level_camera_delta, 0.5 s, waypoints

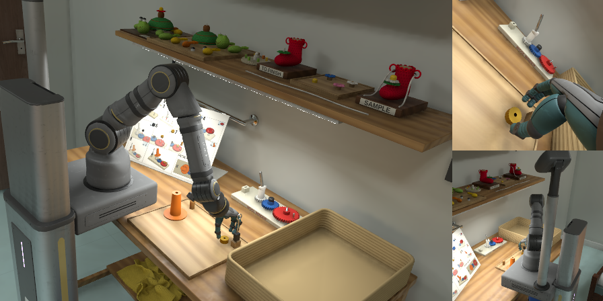R 77 766 1093, 0 100 0, 78 0 62, 40, tips 13 13 105, 20 65 105, 5 66 105. Base. Camera 811, 4 41 91, 99 -10 0

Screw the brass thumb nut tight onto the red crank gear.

R500519500500500500500t500499500i500500500m500500501 B500500500
